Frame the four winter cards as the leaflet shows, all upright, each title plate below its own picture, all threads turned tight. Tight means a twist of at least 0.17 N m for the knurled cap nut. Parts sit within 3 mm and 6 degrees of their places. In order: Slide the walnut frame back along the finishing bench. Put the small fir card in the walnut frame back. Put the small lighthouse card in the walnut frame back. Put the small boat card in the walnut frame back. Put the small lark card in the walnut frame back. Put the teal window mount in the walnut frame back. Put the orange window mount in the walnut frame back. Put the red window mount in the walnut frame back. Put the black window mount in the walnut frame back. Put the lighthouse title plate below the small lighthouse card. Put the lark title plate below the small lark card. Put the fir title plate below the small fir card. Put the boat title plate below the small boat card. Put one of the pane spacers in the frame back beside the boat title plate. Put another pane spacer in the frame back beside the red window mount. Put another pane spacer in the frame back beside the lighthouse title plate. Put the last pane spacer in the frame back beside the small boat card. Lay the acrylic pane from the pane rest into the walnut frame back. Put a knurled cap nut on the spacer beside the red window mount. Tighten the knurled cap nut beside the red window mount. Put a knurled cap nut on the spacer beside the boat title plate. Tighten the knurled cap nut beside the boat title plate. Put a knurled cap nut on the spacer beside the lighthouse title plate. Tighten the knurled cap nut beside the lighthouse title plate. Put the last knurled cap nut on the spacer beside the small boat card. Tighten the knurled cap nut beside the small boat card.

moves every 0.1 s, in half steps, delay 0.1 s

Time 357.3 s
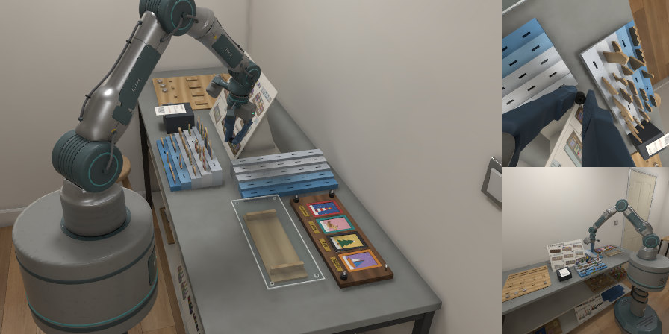C532 R487710632484598509416481551016e449587572

B507453500
B506461500
B505469500
B503479500
B502489500
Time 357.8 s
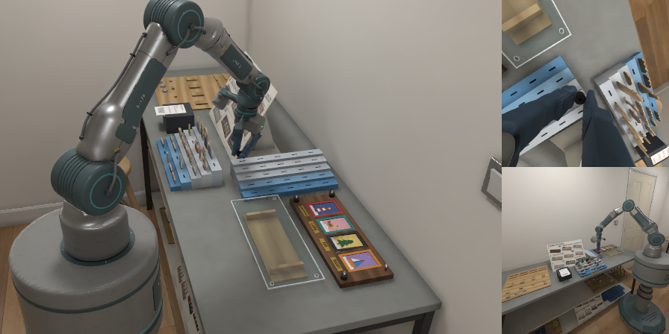C532 R493710612484598510416481551016e455587550

hold
R498498501
hold
hold
R501494494
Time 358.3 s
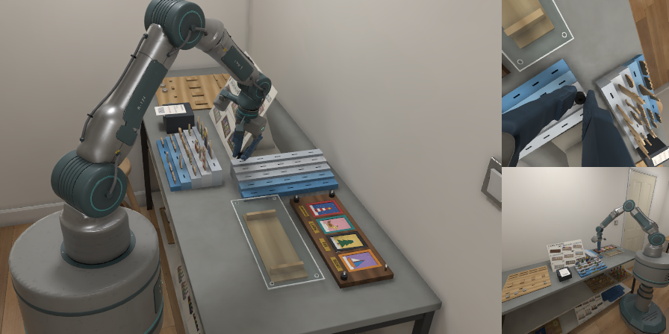C532 R494710611484598509416481551016e456587547

R512484486
R527476469500502500500
R556478442500506500500
R578488421500510500500
R592504407500512500500
